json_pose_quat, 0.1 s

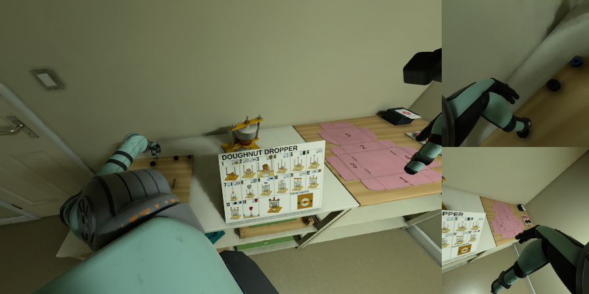R 405 10 482, 0 0 -100, 100 0 0, 81, tips 13 -10 103, 18 89 104, 3 90 105. L 120 739 83, 0 0 -100, -53 -85 0, 42, tips 13 -12 105, 17 -67 106, 3 -66 105. Base. Head 52 41. Camera 70 69 655, 42 59 -69, 79 -61 -4
{"right": {"position": [0.405, 0.010, 0.482], "rotation": [0.001, 0.708, 0.706, 0.001], "gripper": 0.081, "thumb": [0.013, -0.010, 0.103], "index": [0.018, 0.089, 0.104], "middle": [0.003, 0.090, 0.105]}, "left": {"position": [0.120, 0.739, 0.083], "rotation": [0.000, -0.962, 0.274, -0.002], "gripper": 0.042, "thumb": [0.013, -0.012, 0.105], "index": [0.017, -0.067, 0.106], "middle": [0.003, -0.066, 0.105]}, "base": [0.000, 0.000, 0.000], "head": [0.910, 0.723]}

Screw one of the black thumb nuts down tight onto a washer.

{"left": {"position": [0.091, 0.753, 0.064], "rotation": [0.001, -0.962, 0.274, -0.001]}}
